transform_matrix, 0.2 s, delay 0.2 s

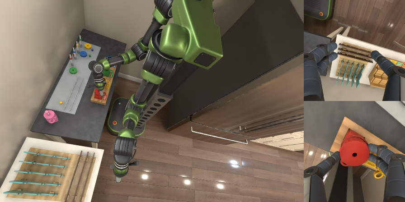R 351 125 960, 2 -5 -100, 59 -81 5, 52, tips 0 -35 145, 12 34 147, -12 34 146. L 117 632 1191, 0 0 -100, -22 97 0, 70, tips 0 44 146, 12 -43 147, -12 -43 147. Base. Camera 213 655 2012, -24 -46 -85, -94 -13 33
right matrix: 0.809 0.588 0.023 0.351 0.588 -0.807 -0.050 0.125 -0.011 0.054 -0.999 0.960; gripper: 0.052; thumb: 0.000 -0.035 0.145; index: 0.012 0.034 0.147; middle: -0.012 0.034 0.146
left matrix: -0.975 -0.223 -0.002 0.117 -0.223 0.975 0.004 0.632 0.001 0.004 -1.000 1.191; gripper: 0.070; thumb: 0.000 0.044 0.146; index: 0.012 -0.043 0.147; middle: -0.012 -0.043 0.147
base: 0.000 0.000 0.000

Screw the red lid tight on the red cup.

right matrix: 0.942 -0.334 -0.027 0.351 -0.335 -0.940 -0.055 0.125 -0.007 0.061 -0.998 0.960; gripper: 0.037; thumb: 0.000 -0.027 0.144; index: 0.012 0.027 0.146; middle: -0.012 0.028 0.145
left matrix: -0.975 -0.222 -0.001 0.117 -0.222 0.975 0.004 0.632 0.000 0.004 -1.000 1.191
